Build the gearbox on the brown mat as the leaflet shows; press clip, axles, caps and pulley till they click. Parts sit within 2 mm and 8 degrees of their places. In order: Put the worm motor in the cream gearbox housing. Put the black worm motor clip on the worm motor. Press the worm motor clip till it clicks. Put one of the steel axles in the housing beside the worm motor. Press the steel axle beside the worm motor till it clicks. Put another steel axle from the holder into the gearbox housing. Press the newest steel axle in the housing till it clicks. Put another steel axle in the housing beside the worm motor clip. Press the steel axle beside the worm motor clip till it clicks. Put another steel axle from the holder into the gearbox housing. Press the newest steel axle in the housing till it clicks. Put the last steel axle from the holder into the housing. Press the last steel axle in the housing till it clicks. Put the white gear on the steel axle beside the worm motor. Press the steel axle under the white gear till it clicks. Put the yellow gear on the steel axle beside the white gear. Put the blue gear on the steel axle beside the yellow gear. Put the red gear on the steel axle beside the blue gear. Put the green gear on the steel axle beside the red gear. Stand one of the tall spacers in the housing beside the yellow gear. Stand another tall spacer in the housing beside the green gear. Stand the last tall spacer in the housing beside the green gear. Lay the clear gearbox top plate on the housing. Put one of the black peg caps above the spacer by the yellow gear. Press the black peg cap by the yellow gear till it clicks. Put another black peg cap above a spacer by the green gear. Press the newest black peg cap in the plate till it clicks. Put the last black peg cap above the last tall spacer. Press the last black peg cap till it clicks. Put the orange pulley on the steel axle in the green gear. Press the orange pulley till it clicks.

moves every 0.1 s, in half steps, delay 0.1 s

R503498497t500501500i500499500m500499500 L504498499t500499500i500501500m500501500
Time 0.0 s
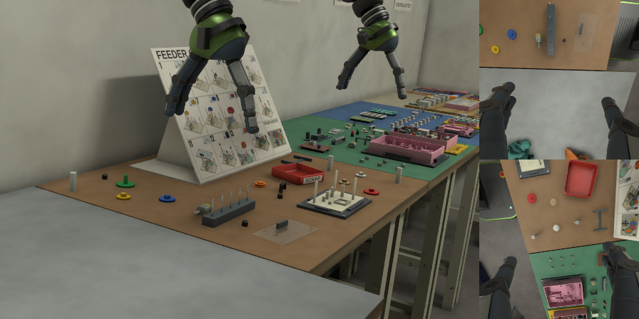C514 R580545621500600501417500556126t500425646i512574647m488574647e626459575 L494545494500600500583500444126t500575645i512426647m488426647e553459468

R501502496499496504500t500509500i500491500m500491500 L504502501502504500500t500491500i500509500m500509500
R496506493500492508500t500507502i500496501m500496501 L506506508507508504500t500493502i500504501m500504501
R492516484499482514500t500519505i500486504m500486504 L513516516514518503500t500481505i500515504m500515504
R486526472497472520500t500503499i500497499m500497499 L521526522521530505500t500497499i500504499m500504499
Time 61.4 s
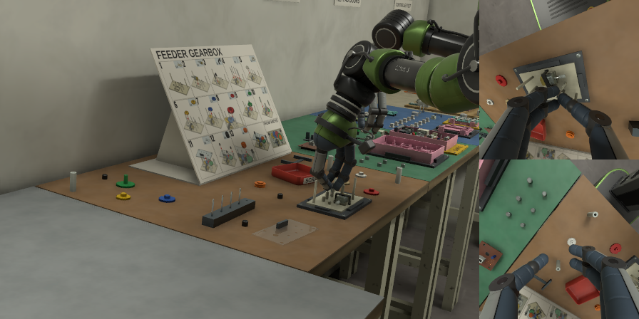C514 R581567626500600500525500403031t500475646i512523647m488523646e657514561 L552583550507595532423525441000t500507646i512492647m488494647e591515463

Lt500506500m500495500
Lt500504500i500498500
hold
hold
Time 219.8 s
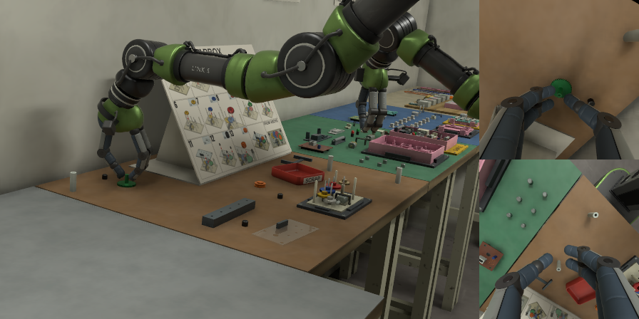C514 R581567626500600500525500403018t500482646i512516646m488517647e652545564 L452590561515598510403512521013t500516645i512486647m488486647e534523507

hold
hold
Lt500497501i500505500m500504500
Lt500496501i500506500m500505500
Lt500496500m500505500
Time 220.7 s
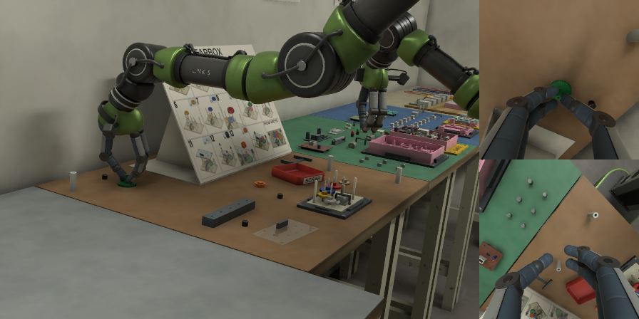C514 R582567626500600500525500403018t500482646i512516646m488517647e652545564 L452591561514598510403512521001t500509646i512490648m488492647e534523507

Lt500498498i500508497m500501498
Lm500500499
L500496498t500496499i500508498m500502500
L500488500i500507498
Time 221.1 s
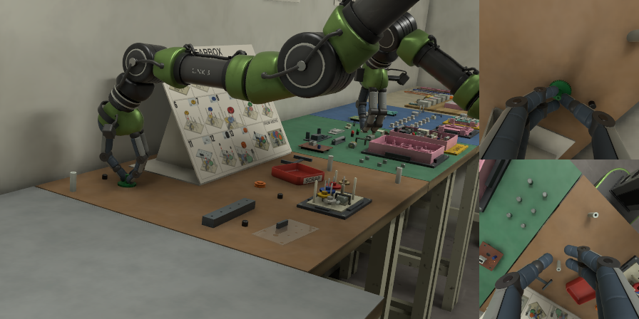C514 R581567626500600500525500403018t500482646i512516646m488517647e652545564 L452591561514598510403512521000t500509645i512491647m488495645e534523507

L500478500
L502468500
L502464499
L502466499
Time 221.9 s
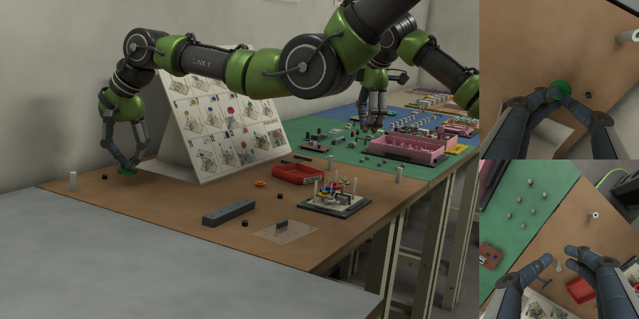C514 R582567626500600500525500403018t500482646i512516646m488517647e652545564 L452584561514598510403512521000t500508645i512491647m488496646e535524507

hold
L513480499500502500500
L527464499500504500500
L560450500500508500500
L590448502498512500500
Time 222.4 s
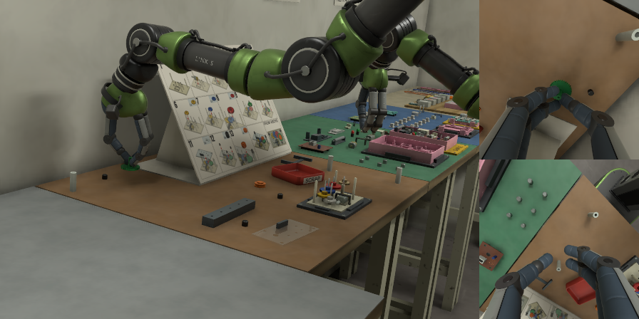C514 R581567626500600500525500403018t500482646i512516646m488517647e652545564 L454581561514598510403512522000t500508645i512491647m488496646e536525506

L621456503499516498500
L635462503499520498500
L644472503500520498500
L646478503500520498500
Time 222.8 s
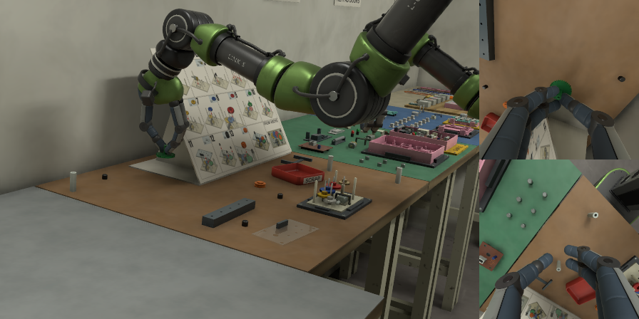C514 R582567626500600500525500403018t500482646i512516646m488517647e652545564 L474574562515598508406512531000t500508645i512491647m488496646e548533503

L646486503499520498500
L646488503499520498500
L646492503499520498500
L647494504499520498500
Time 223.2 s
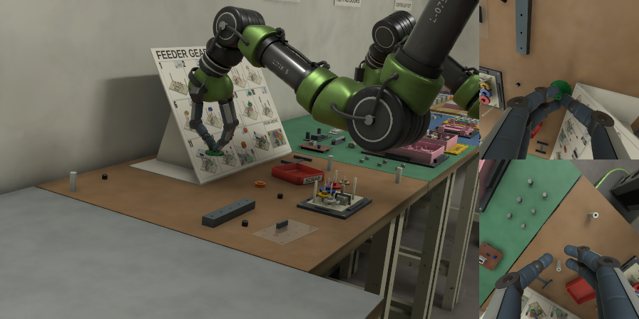C514 R582567626500600500525500403018t500482646i512516646m488517647e652545564 L498571563517598506410513541000t500508645i512491647m488496646e563540497

L648496502499520498500t500496498i500505499
L647498504499520498500
L646500501500520498500
L646504503500520498500
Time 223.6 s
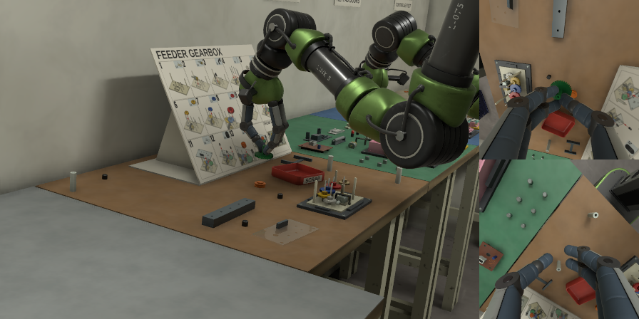C514 R582567626500600500525500403018t500482646i512516646m488517647e652545564 L522571564517598503415513552000t500508645i512491648m488496646e575544490

L646508501500520498500
L644512503499520498500i500507497
L630516501499518498500
L613520501499516498500
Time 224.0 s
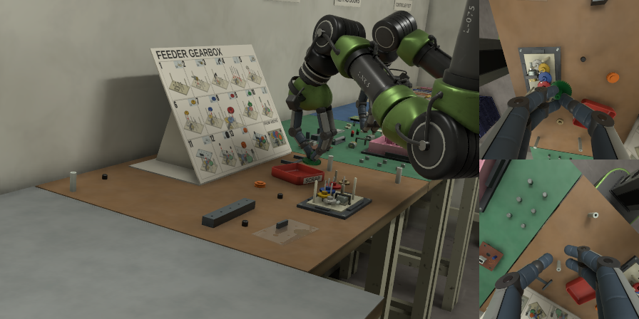C514 R582567626500600500525500403018t500482646i512516646m488517647e652545564 L547572564518598501422514561000t500508645i512491648m488496646e584546481

L584522500500512498500
L558520500500508498500
L531514499
hold
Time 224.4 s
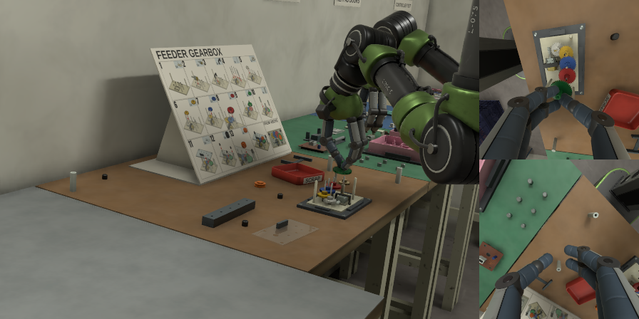C514 R582567626500600500525500403018t500482646i512516646m488517647e651545564 L561576565518598499426514566000t500508645i512491648m488496646e587546475

hold
hold
L500502498
L500504498
L500506498
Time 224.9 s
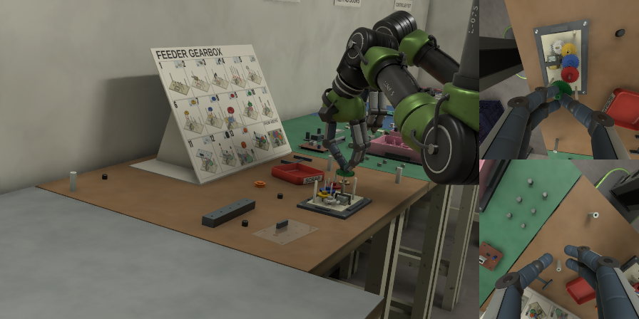C514 R581567626500600500525500403018t500482646i512516646m488517647e651545564 L561577565519598499427515566000t500508645i512491648m488496646e587546475

L502506499
L504506499
L506508501
L504508501
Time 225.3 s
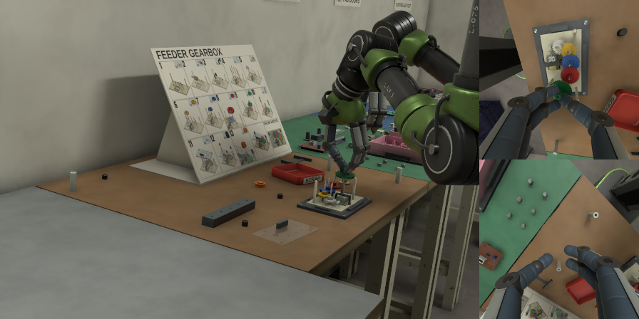C514 R581567626500600500525500403018t500482646i512516646m488517647e651545564 L562578565519598499427515566000t500508645i512491648m488496646e587546474

L500510498
L500510498
L501510496
Lt500499500
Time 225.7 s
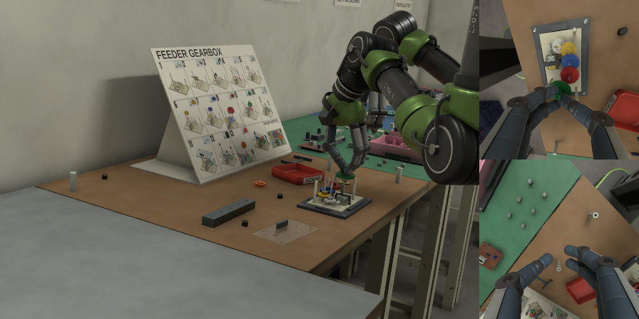C514 R582567626500600500525500403018t500482646i512516646m488517647e652545564 L562578565519598500426514566000t500507644i512491648m488496646e587546474

hold
hold
L503498497
L503490497
L500488498
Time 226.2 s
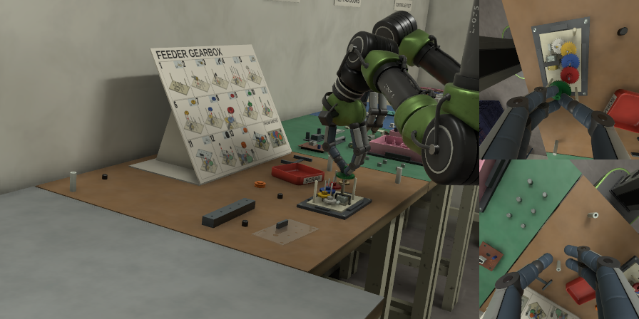C514 R582567626500600500525500403018t500482646i512516646m488517647e652545564 L562578565519598499426514566000t500507644i512491647m488496646e587546474

hold
L500494498
hold
hold
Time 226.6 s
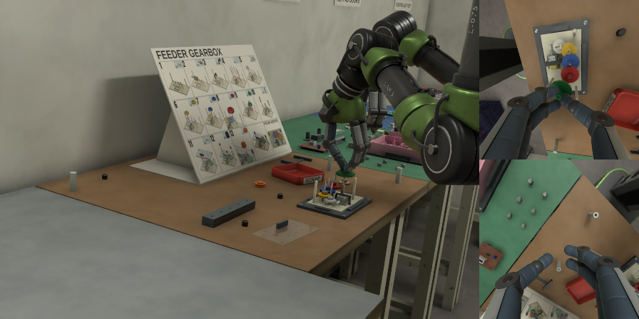C514 R581567626500600500525500403018t500482646i512516646m488517647e651545564 L562577565519598499427515566000t500508645i512492647m488496646e587546475

hold
L499500498498500501500
hold
L499502498
L502504499500500502500
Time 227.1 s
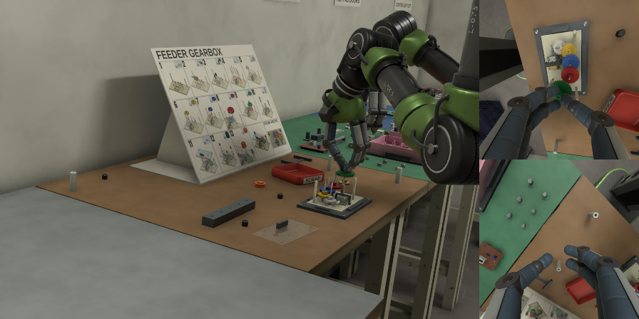C514 R582567626500600500525500403018t500482646i512516646m488517647e651545564 L561577565519598498426515566000t500508645i512492647m488496646e587546475

L504506501
L504506501
L502506500
L500504498
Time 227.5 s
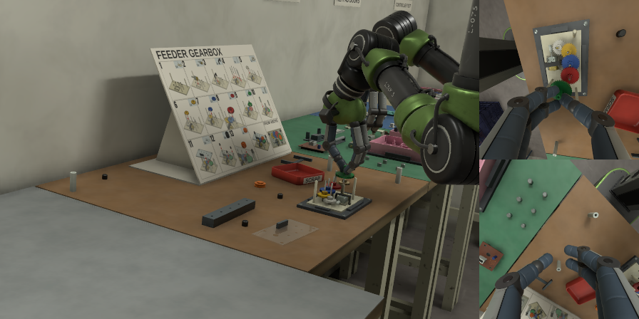C514 R582567626500600500525500403018t500482646i512516646m488517647e652545564 L562578565518598498426515566000t500508645i512492647m488496646e587546475

hold
hold
hold
L502510499
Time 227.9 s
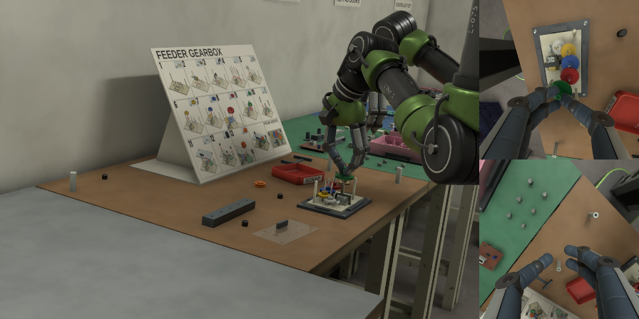C514 R581567626500600500525500403018t500482646i512516646m488517647e651545564 L561578565518598498426515566000t500508645i512492647m488496646e587546475

L502522499
L502524499
L500518498
hold
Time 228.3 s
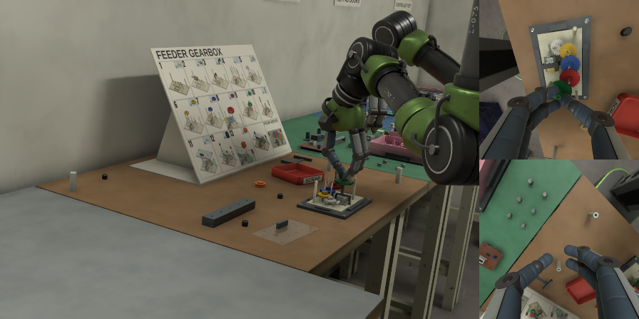C514 R581567626500600500525500403018t500482646i512516646m488517647e651545564 L562582565518598498426515566000t500508645i512492647m488496646e587546474

hold
hold
hold
Lt500498500i500503499
Lt500501500i500501500
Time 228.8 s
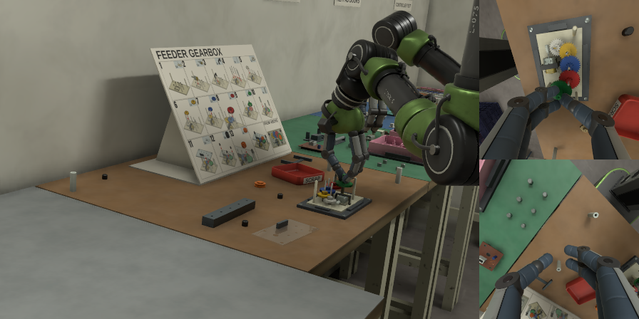C514 R582567626500600500525500403018t500482646i512516646m488517647e651545564 L561582565518598498426515566000t500509645i512492647m488496646e587546474

Lt500502500i500498500m500498500
Lt500503500i500497500m500497500
L502500499t500504500i500496500m500495500
Lt500506500i500495500m500492501
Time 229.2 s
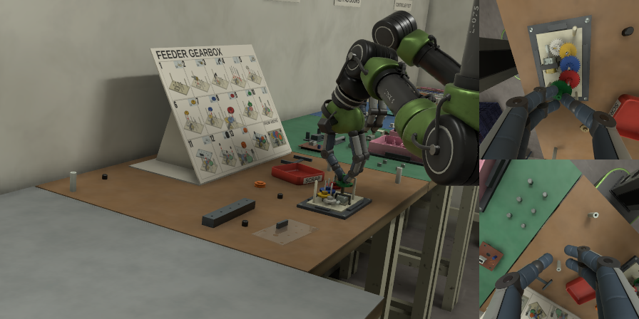C514 R582567626500600500525500403018t500482646i512516646m488517647e651545564 L561582565518598498426515566002t500511645i512489648m488494646e587546474

Lt500506500i500496499
Lt500505500i500498499
Lt500504500m500497500
hold
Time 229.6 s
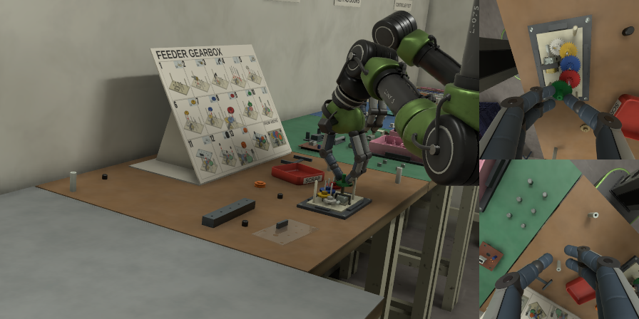C514 R582567626500600500525500403018t500482646i512516646m488517647e651545564 L562582565518598498426515566013t500516645i512486647m488487647e587546474

L500496498
L500490498
L500478498t500501501
L502464499t500498501
L502462499t500497500
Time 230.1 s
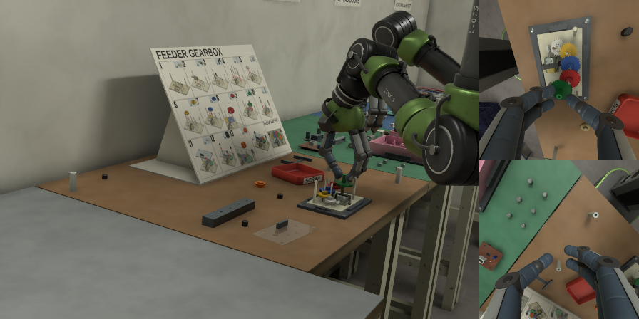C514 R582567626500600500525500403018t500482646i512516646m488517647e651545564 L561581565518598498426515566015t500518645i512486647m488486646e587546474

L502472499
hold
hold
hold
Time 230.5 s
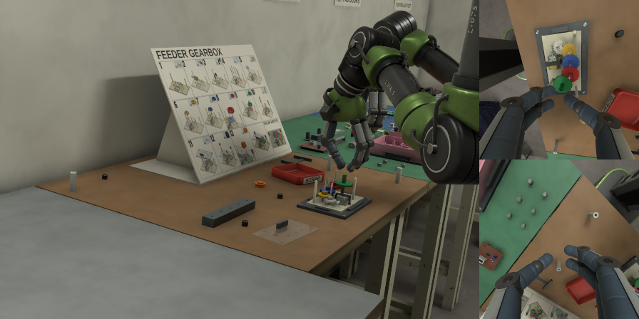C514 R582567626500600500525500403018t500482646i512516646m488517647e651545564 L562576565518598498426514566013t500516645i512486647m488486646e587546475

R486502497500498500500i500501500m500501500 L493486488500498500500
R468506494498494500500 L480474474500492502500
R444514492499490498500 L459464451499482504500
R428522490499486498500 L441464430500470506500
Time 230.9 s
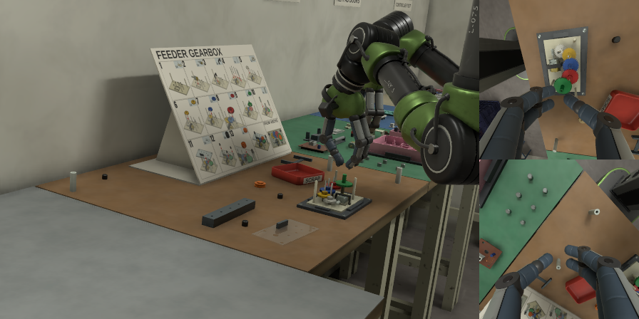C514 R579568626500600500526500404018t500482646i512517646m488517647e650545565 L560574563517598498425514564013t500516645i512486647m488486646e587546475

R422528491499484498500 L427468412500460508500
R428532490498486500500 L420474400500454508500
R448530493498488500500 L416480397498454508500
R467526494498492500500 L416482397498452510500
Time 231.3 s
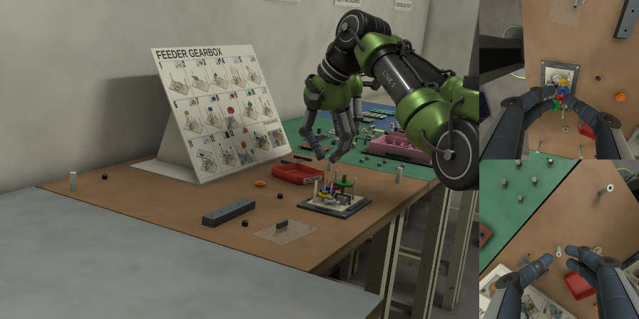C514 R566573624502600499534498406019t500482646i512517646m488518647e643546570 L547568548514599502412511546013t500516645i512486647m488486646e590546469

R484516496 L415486396496452509500
L415488396496452509500
L415492396496454509500
L415494396494454509500
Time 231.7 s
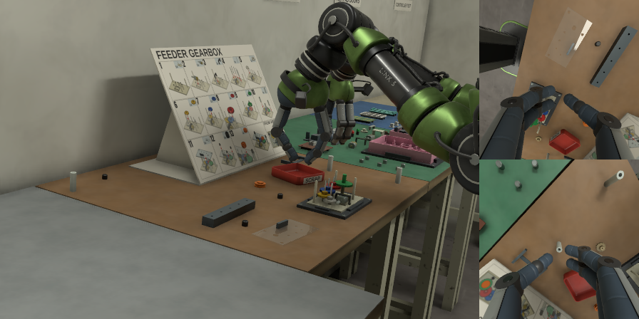C514 R563576624503600498537497407019t500482646i512517646m488518647e641546571 L533566531508600504402507520013t500516645i512486647m488486646e595545465

L413496396494454509500
L414498398494454509500
L420500406494456509500
L432504417494462507500
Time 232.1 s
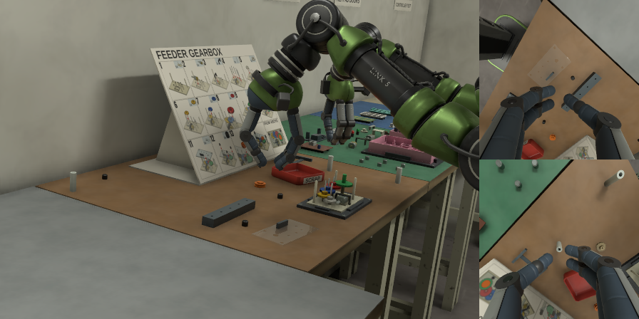C514 R563576624502600498537497407019t500482646i512517646m488518647e641546571 L518566514503600503400504493013t500516645i512486647m488486646e597545467

L448506437495470505500
L464508456495480503500
L480506474495488503500
hold
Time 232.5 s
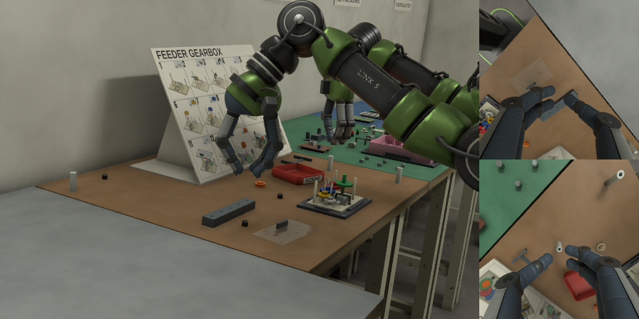C514 R563576624502600498537497407019t500482646i512517646m488518647e641546571 L509567504501600501403501476013t500516645i512486647m488486646e596545470

hold
hold
hold
R497510497
R493522496
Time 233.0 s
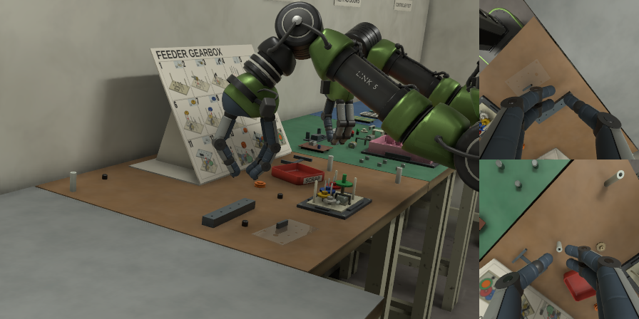C514 R563576624502600498537497407019t500482646i512517646m488518647e641546571 L509567503500600500403500475013t500516645i512486647m488486646e596545470

R489534493
R492538492
R493538494
R499536496
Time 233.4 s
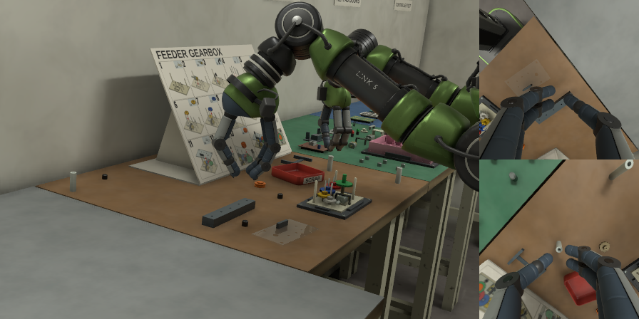C514 R561580623503600498537497407019t500482646i512517646m488518647e641546571 L509567503500600500403500475013t500516645i512486647m488486646e596545470

R500530498
R502522499
R502512500
hold
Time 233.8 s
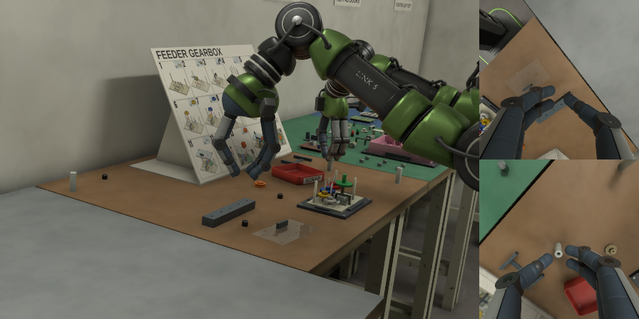C514 R561586622503600498537497407019t500482646i512517646m488518647e642546571 L509567503500600500403500475013t500516645i512486647m488486646e596545470

hold
hold
Rt500505500i500496500m500496500
Rm500495500
Rt500506500i500496500m500495500
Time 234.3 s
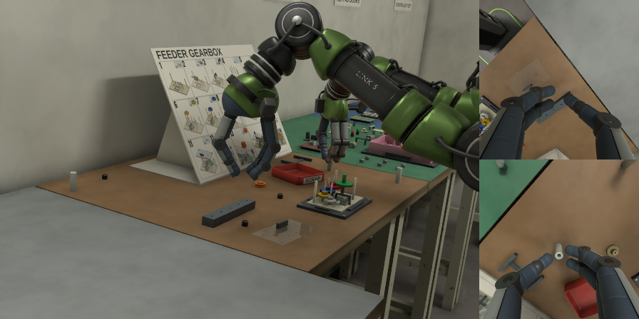C514 R561587623502600498537497407017t500482646i512517646m488517647e642546571 L509567503500600500403500475013t500516645i512486647m488486646e596545470

Rt500506500i500495500m500495500
Rt500506500m500495500
Rt500506500i500495500m500495500
Rt500500499i500501500m500495500
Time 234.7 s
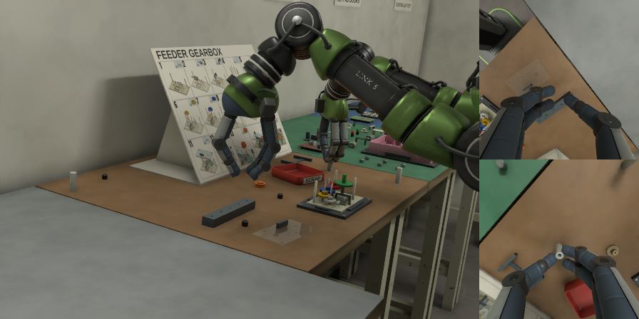C514 R561586623502600498537497407005t500489646i512512647m488511647e642546571 L509567503500600500403500475013t500516645i512486647m488486646e596545470

Rt500499499i500500499m500495500
Rt500505498i500496498m500499499
Rt500508498i500494498m500498498
hold
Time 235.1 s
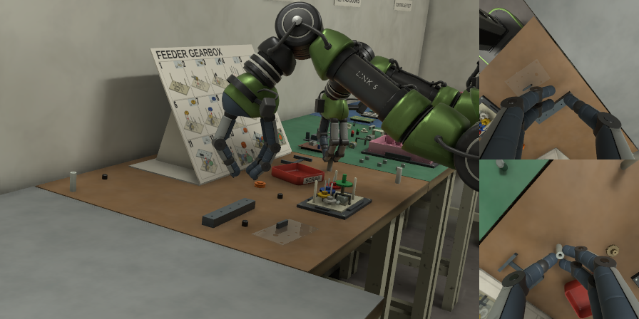C514 R561586623502600498537497407003t500490646i512513647m488506647e642546571 L509567503500600500403500475013t500516645i512486647m488486646e596545470

R500494498t500505498i500493498
R500488498i500494498
R500478498i500493498
R502470500
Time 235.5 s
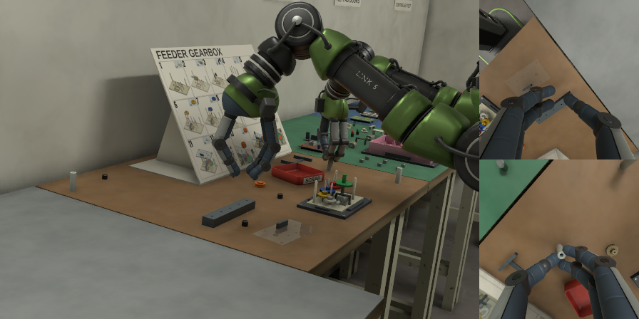C514 R561586622502600498537497407000t500493645i512514647m488505645e642546571 L509567503500600500403500475013t500516645i512486647m488486646e596545470

R502466500
R502468500
R502478499
hold
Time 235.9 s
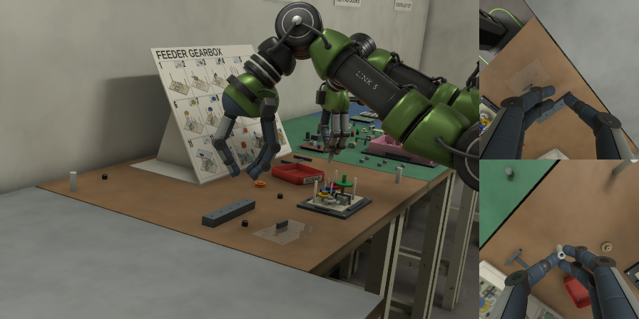C514 R561581623502600498537497407000t500493645i512514647m488505645e641546571 L509567503500600500403500475013t500516645i512486647m488486646e596545470

hold
hold
R497486487 L492492490500494500500
R495474472 L482484481500488500500
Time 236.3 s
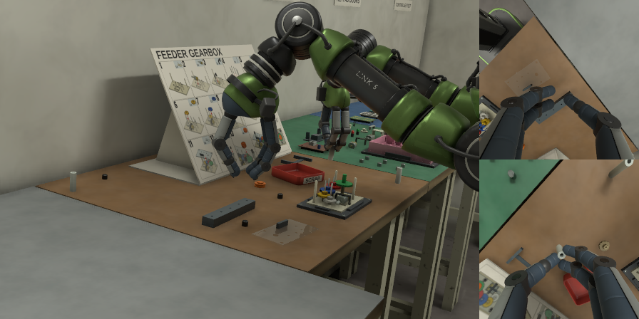C514 R561580622502600498537497407000t500493645i512514647m488505645e641546571 L509567503500600500403500475013t500516645i512486647m488486646e596545470

R485464443500498498500 L466474465500478500500
R482464417t500503499 L454468452500472500500
R475470395503496497500 L445464441500466500500
R473474384503496497500 L441466438500464500500
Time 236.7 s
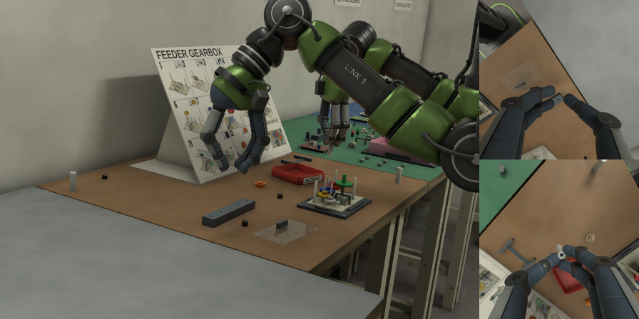C514 R558574613503600499538497407000t500493645i512514647m488505645e640546571 L503563497500600500407500463013t500516645i512486647m488486646e591546473

R472480380503496497500 L443472440500464500500
R473484378501496496500 L450482446500468502500
R473488378501496496500 L463494460500476502500
R473490376501496496500 L474502471500484502500
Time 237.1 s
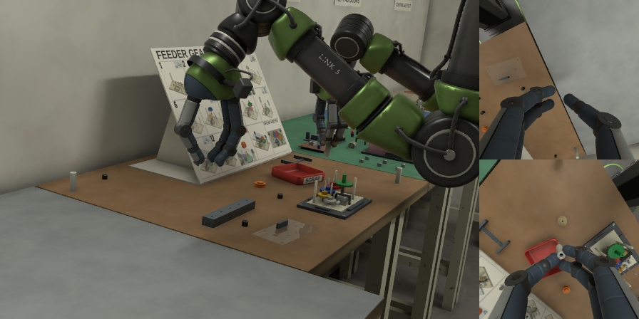C514 R554571593505600501540499408000t500492645i512513647m488505645e639546571 L493559487500600500416500445013t500516645i512486647m488486646e581546477

R473492376503498497500
R473494376503498497500 L496502493498496500500
R471496377501498496500
R472498380501496496500
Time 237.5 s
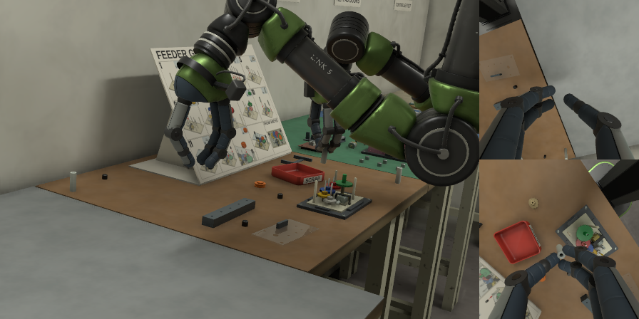C514 R549570572507600503541500409000t500492645i512513647m488505645e632545569 L491560485500600500419500441013t500516645i512486647m488486646e578545477

R474500388501496496500
R479504404
R485506426500498498500
R490508450
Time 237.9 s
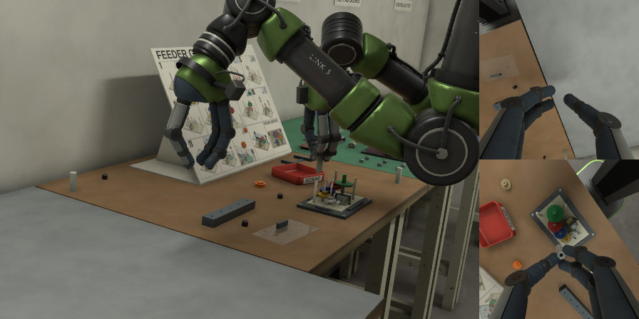C514 R544570554509599505543500410000t500492645i512513647m488505645e624544564 L491560485500600500419500441013t500516645i512486647m488486646e578545477

R497506472
hold
hold
R502498500
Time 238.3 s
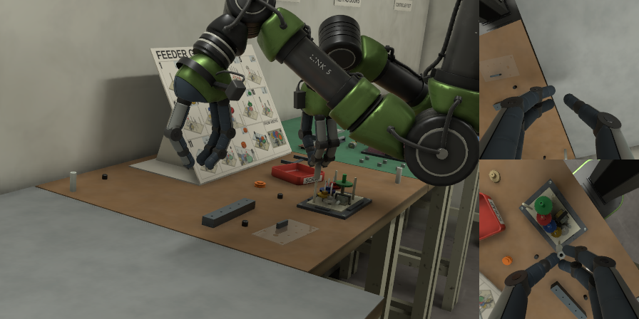C514 R543571549510599505543500410000t500492645i512513647m488505645e621543561 L491560485500600500419500441013t500516645i512486647m488486646e578545477

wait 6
R502500500
Re502494500 Le504492499
R502502500e504484501 Le509484498
Re507474504 L504500501e515474498
Re509468504 Le517466496
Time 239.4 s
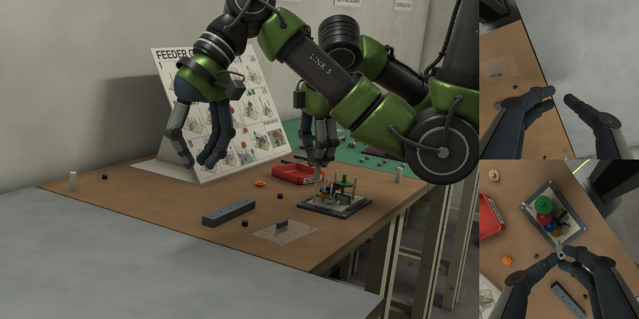C514 R543571549510599505543500410000t500492645i512513647m488505645e621542561 L491560485500600500419500441013t500516645i512486647m488486646e579544477

Re509460504 Le520460495
Re509456504 Le520454495
Re509452504 Le520450495
Re509452504 Le520450495
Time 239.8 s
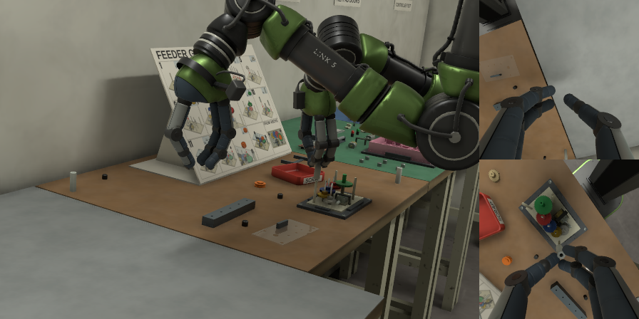C514 R543572549510599505543500410000t500492645i512513647m488505645e623536562 L491560485501600500419500441013t500516645i512486647m488486646e582538476

Re509454504 L502498500e517452496
R504498501e507458504 Le516456496
Re506462501 Le511462497
Re504470501 Le509470498
